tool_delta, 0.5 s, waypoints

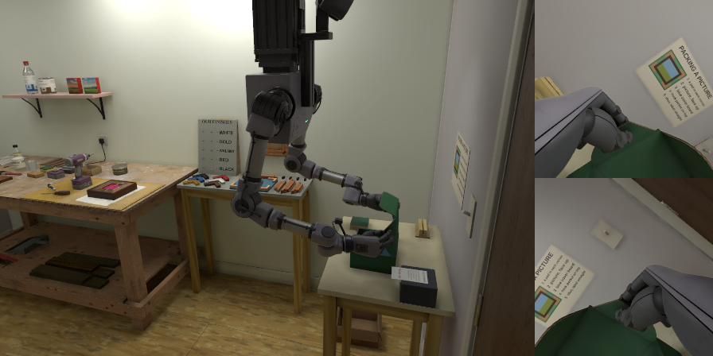R 405 627 1187, 82 -5 56, 57 0 -82, 0, tips 15 40 123, 21 53 126, 5 54 125, -12 43 55, -28 39 51. L 506 626 1432, 18 -5 -98, -98 0 -18, 0, tips 15 -40 124, 21 -52 126, 5 -53 126, -12 -42 56, -28 -40 51. Base. Camera 811, -1 32 95, 100 4 0

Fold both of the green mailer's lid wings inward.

R500476513501501500500t500500500i500500500m500501500r500500500l500500500 L499523513500501500501t500500500i500500500m500500500r500500500l500500500 B500500500
